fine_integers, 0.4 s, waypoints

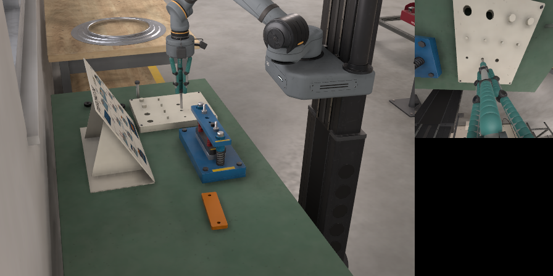R 420 -222 111, 0 0 -100, 81 -58 0, 16. Base. Camera 685 1518 879, -18 -86 -48, -98 20 1
42018,-22185,11134,-27914,-14392,-60,1551,0,0,0

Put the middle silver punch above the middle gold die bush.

40247,-19375,18071,-27880,-14362,-42,996,0,1,0
